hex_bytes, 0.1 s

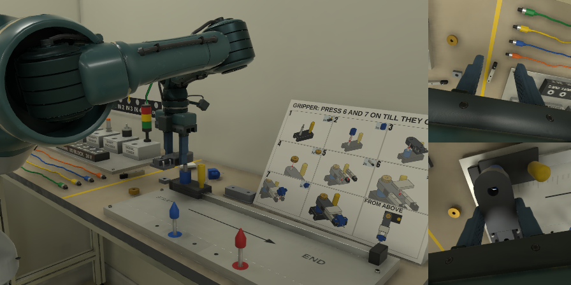R -100 284 1019, -1 100 0, 73 1 -68, 44. L -352 205 1134, 0 100 1, -71 -1 70, 46. Base. Camera 388, 0 23 97, 100 0 0

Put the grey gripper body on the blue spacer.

803802847800800800B18800800800800800800952800800800
